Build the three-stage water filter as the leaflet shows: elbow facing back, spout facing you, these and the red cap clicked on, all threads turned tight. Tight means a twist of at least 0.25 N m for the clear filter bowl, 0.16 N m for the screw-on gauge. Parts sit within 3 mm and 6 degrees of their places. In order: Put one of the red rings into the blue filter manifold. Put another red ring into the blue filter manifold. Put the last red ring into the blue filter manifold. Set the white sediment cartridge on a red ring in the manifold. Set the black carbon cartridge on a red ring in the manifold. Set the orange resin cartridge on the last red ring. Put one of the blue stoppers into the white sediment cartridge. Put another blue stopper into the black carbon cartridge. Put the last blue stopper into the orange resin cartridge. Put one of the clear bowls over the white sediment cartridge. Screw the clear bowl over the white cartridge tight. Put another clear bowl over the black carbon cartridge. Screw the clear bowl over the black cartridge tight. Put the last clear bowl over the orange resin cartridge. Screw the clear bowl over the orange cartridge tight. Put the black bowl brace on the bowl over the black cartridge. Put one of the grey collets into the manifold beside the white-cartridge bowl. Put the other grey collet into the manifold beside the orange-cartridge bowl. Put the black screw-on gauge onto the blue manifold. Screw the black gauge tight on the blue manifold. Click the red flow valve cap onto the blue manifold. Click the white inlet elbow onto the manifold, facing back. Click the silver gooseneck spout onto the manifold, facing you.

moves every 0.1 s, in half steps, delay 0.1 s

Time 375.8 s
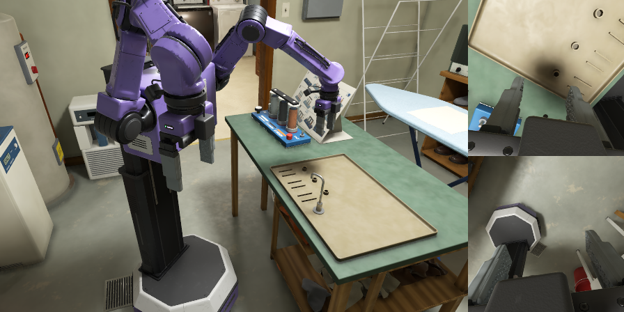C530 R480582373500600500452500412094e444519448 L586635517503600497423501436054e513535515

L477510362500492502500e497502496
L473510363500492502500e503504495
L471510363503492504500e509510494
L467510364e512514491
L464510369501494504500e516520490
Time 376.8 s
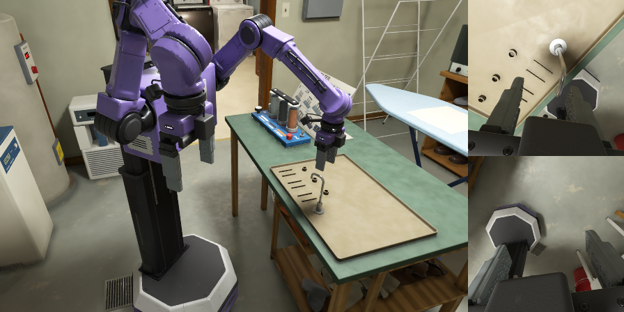C530 R480582373500600500452500412094e444519448 L574639467500600500429500429054e517541512

L492502479500498500500
hold
hold
hold
L500500500
L500514500500500500470
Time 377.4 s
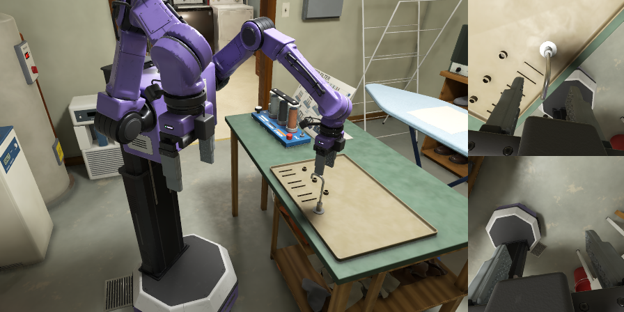C530 R480582373500600500452500412094e444519448 L572639463500600501430500428054e518542511

L498546500500502500500e523518503
L496568501e529528500
L496570501
L498552500
L498528500
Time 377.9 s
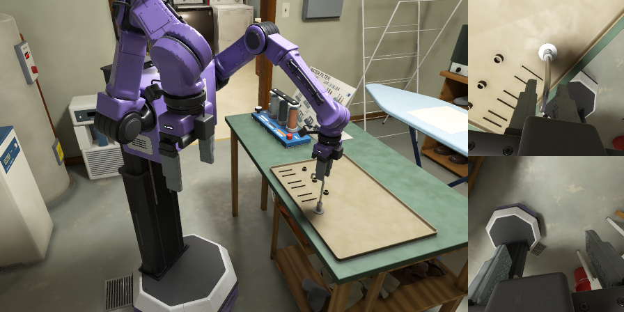C530 R480582373500600500452500412094e444519448 L572648463500600501430500429024e522546511

hold
hold
hold
hold
L500500500500502500476
L500500500
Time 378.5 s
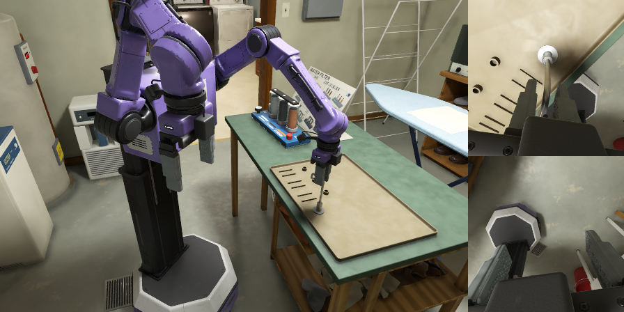C530 R481582373500600500452500412094e444519448 L572651463500600501430500429024e523548510

hold
hold
hold
hold
hold
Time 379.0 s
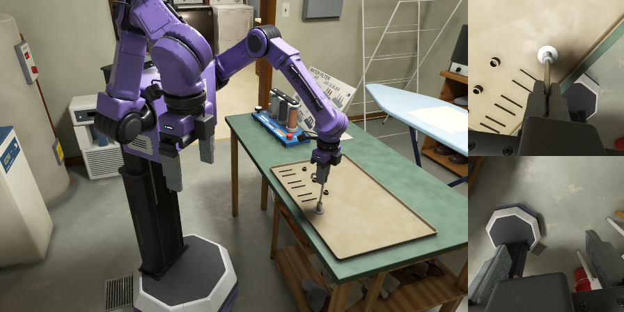C530 R480582373500600500452500412094e444519448 L572651463500600501429500430007e523548510

hold
L500496500
L501464504500498500500
L500428510500496500500
L502416540500488500500
L504426577500480500500
L505452613500470500500
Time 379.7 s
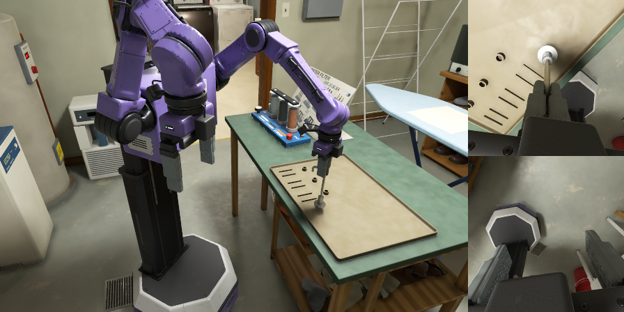C530 R480582373500600500452500412094e444519448 L572641466500600500432501427007e520540516

L507468633500464502500
L508480645500460502500
L508484647500460502500
L506486648502460500500
L507486650502460500500
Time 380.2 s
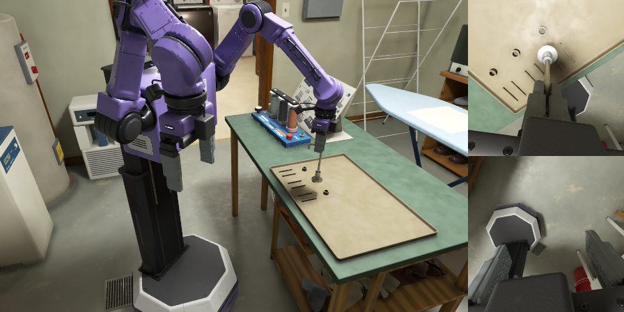C530 R481582373500600500452500412094e444519448 L574635491500600500450500413007e517531527

L507486650502460500500
L507486650500460502500
L507486650500460502500
L507486650502460502500
L507486650502460500500
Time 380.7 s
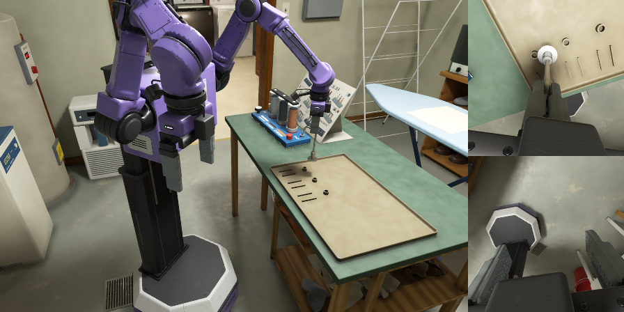C530 R481582373500600500452500412094e444519448 L576632525500600500479499402007e513524544

L507486650502458500500
L507486650502458500500
L509486649502460500500
L509486649502460500500
L509486649502460500500e507506533
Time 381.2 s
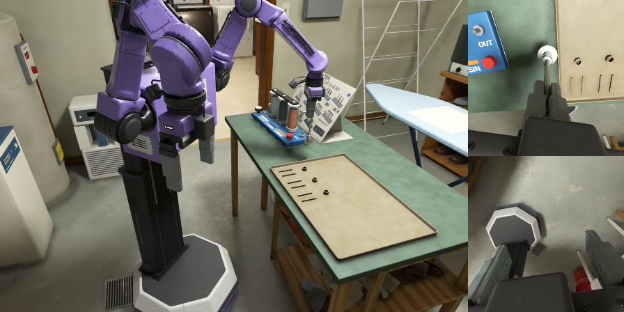C530 R480582373500600500452500412094e444519448 L577630553500600500506500400007e511523553

L506492648502460502500e517510521
L507500640502462500500
L506512615502470500500
L504520587502476500500
L503518553
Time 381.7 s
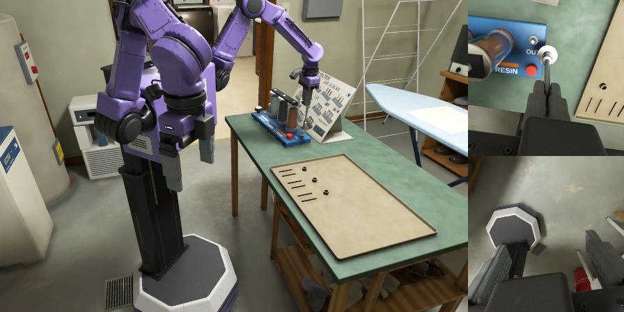C530 R481582373500600500452500412094e444519448 L579629583499600500534500406007e515525562

L501510526
hold
hold
hold
hold
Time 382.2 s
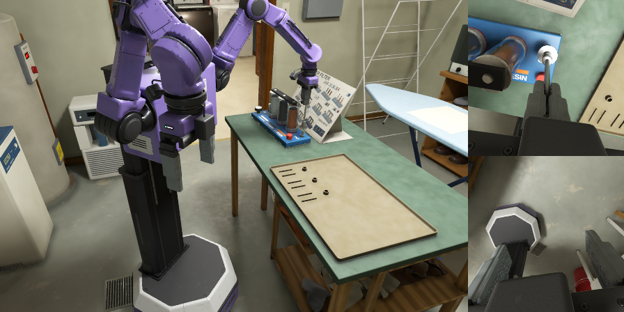C530 R481582373500600500452500412094e444519448 L579631588499600500538501407007e517526563

L500502500
L500506500
L498510500
L498512500
L498514500
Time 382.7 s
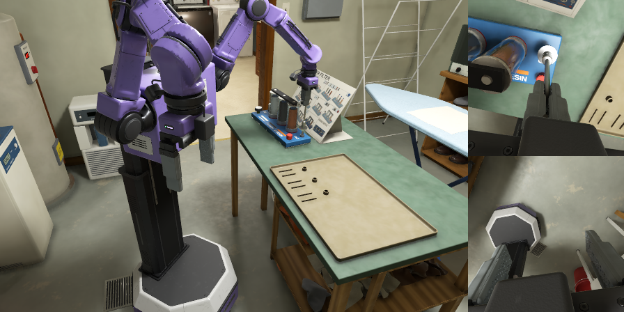C530 R481582373500600500452500412094e444519448 L579632588499600500538501407007e517527563

L500514500
L500514500
L500514500
L498514500
L498514500
